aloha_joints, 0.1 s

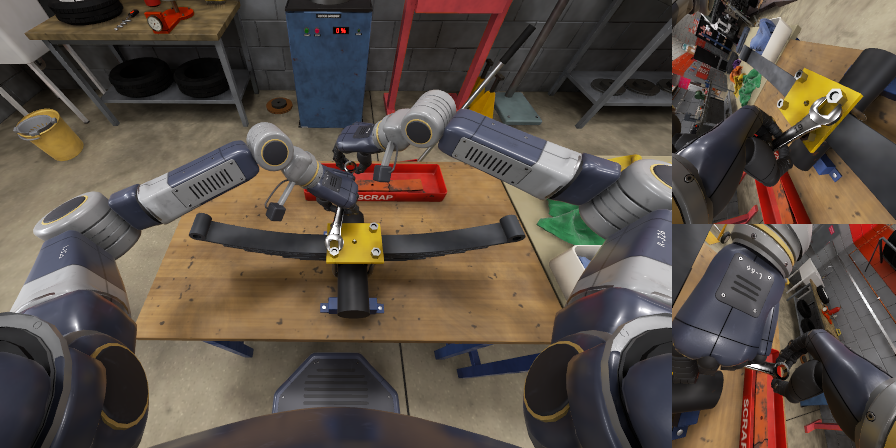R joints 36 84 -87 92 78 -47 -11, 561 -35 216, 27 2 -96, 43 89 14, 20, tips 16 28 124, 23 64 126, 6 62 125, -10 43 56, -22 41 51. L joints 32 71 -82 94 89 -62 -52, 463 -10 163, 25 -7 -97, 22 98 -2, 0, tips 18 -40 106, 19 -50 107, 6 -45 63, -10 -43 56, -22 -41 51. Torso joints 596. Base. Head 0 56. Camera 106 0 645, 56 0 -83, 0 -100 0
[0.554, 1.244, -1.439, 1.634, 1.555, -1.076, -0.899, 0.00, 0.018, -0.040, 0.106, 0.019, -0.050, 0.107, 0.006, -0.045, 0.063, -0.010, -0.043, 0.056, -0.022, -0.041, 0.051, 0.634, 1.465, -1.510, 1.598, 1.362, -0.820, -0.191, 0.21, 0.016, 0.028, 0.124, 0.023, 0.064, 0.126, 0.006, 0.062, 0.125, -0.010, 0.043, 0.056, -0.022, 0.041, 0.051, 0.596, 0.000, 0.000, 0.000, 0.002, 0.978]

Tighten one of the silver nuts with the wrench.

[0.519, 1.249, -1.428, 1.598, 1.608, -1.101, -0.984, 0.00, 0.019, -0.045, 0.103, 0.020, -0.045, 0.104, 0.006, -0.045, 0.064, -0.010, -0.043, 0.055, -0.021, -0.042, 0.052, 0.681, 1.480, -1.529, 1.660, 1.285, -0.822, -0.060, 0.05, 0.017, 0.040, 0.121, 0.022, 0.055, 0.123, 0.006, 0.059, 0.124, -0.010, 0.043, 0.056, -0.021, 0.041, 0.051, 0.595, 0.000, 0.000, 0.000, 0.001, 0.978]
